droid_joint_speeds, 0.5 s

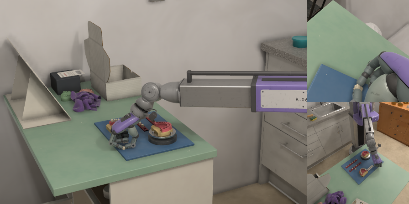R joints 24 86 213 19 -54 -32, 795 -257 4, 0 0 -100, 100 3 0, 0, tips 18 36 103, 19 57 103, 6 35 81, -8 30 74, -18 32 66. Torso joints 599. Base. Camera 889 1336 812, -12 -92 -37, -99 14 -2

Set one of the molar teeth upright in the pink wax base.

[0.04, 0.00, -0.018, 0.13, -0.08, -0.25, 1.00, 0.000, 0.000, 0.000, 0.000, 0.000, 0.000, 0.000, 0.000, 0.000, 0.000, 0.000, 0.000, 0.000, 0.000, 0.000, 0.000, 0.000, 0.000, 0.000]
